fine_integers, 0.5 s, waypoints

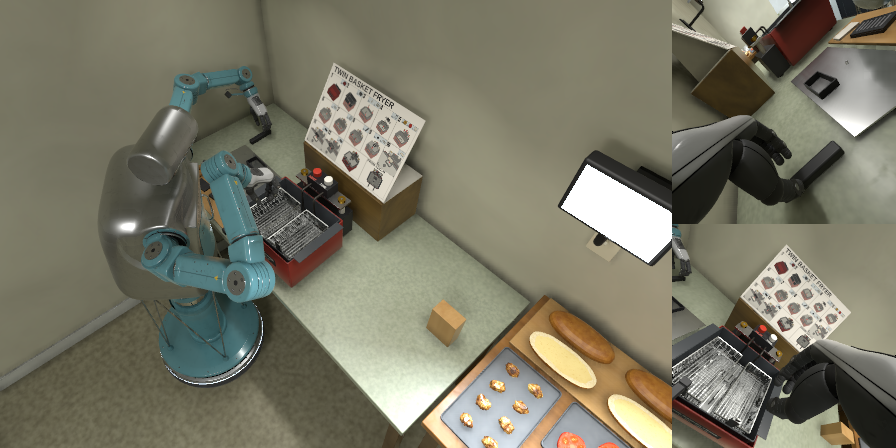R 362 -100 1182, 0 0 -100, 87 50 0, 18, tips 16 30 125, 22 63 125, 4 63 125. L 364 622 860, 1 0 -100, -57 82 0, 32, tips 15 -23 124, 21 -70 125, 4 -71 125. Base. Camera 425 -981 2139, 10 61 -78, 98 -17 -1
36161,-9967,118176,-15707,-27202,-74,1768,1559,3032,12468,2155,6304,12549,371,6296,12486,36374,62188,86022,-9323,29951,-48,3237,1513,-2318,12443,2063,-7025,12533,431,-7083,12491,0,0,0

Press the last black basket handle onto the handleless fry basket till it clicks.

36158,-9976,118173,-15706,-27201,-74,1782,1563,2969,12444,2159,6345,12518,416,6322,12461,36417,61867,81691,-9472,29993,10,3233,1536,-2327,12458,2060,-7044,12536,433,-7101,12497,-2,-2,-2
